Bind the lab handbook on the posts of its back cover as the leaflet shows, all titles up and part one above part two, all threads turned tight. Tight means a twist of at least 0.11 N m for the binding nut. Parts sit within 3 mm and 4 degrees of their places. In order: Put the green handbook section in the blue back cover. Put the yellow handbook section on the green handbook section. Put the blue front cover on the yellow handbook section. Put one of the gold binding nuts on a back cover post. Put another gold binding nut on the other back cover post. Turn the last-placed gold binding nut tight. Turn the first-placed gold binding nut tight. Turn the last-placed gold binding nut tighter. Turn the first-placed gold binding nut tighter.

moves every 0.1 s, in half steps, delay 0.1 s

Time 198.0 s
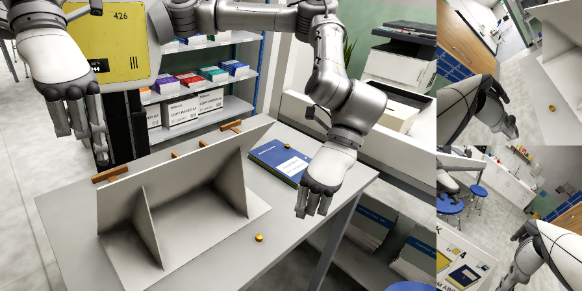C533 R456553334500600500558500419071t509490633i517607636m507547581r489543572e360468356 L550605351499600498565503576016t516472622i518427624m507453580r489457571e567528453

L458568531501538502500
L450566524501536502500
L445562518500534500500
L442556512498532501500
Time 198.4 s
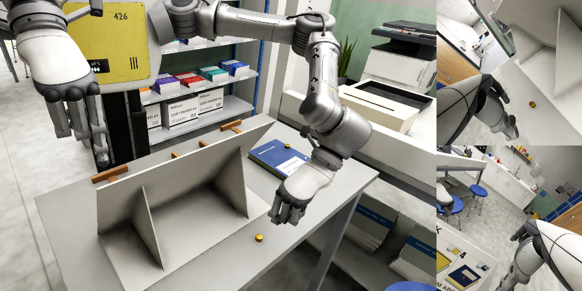C533 R456553334500600500559500419071t509490633i517607636m507547581r489543572e359469356 L543618357498600498581503559016t516472622i518427624m507453580r489457571e567536451

L450546509498528501500
L460534505500520500500e486526468
L474518504500510500500
hold
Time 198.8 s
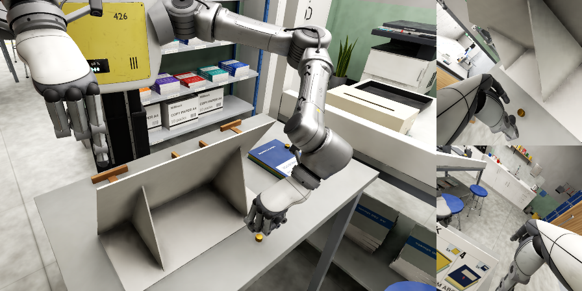C533 R456553334500600500558500419071t509490633i517607636m507547581r489543572e360469356 L533628358497600498591504542016t516472622i518427624m507453580r489457571e565543447

hold
hold
L497510505
L494524508
